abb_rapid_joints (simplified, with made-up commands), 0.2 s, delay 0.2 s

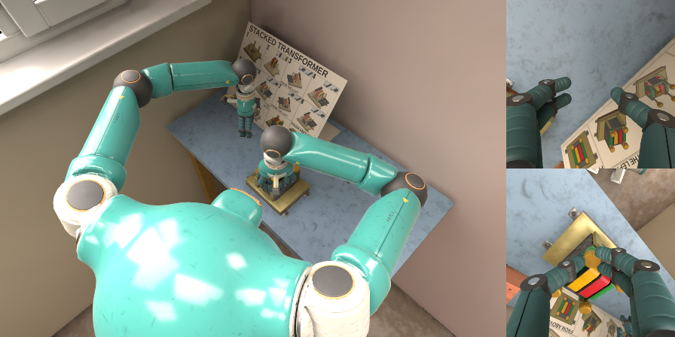R joints 73 35 -59 122 -107 103 163, 337 -34 114, 9 3 -100, -38 93 0, 13, tips 0 -16 146, 12 14 146, -12 16 147. L joints 90 42 -84 74 -86 78 60, 541 135 76, -1 0 -100, 98 18 0, 49, tips 0 34 146, 12 -32 147, -12 -32 147. Torso joints 485. Base. Camera -96 -183 916, 48 24 -84, 37 -93 -6
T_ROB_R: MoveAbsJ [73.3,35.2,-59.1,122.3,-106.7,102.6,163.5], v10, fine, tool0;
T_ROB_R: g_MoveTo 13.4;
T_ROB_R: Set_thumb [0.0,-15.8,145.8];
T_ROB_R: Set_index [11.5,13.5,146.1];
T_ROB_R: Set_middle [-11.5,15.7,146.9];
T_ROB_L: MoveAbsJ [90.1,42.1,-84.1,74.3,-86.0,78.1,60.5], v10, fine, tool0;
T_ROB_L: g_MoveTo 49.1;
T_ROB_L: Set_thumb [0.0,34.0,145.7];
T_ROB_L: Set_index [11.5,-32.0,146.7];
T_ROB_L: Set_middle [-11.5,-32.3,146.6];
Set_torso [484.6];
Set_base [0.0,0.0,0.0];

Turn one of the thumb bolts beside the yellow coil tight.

T_ROB_R: MoveAbsJ [74.4,35.7,-59.8,122.3,-105.9,101.7,153.5], v30, fine, tool0;
T_ROB_R: g_MoveTo 21.2;
T_ROB_R: Set_thumb [0.0,-20.9,146.0];
T_ROB_R: Set_index [11.5,18.0,146.3];
T_ROB_R: Set_middle [-11.5,20.2,147.0];
T_ROB_L: Set_thumb [0.0,33.9,145.6];
T_ROB_L: Set_index [11.5,-32.0,146.3];
T_ROB_L: Set_middle [-11.5,-33.1,146.5];
Set_base [0.0,0.1,0.0];
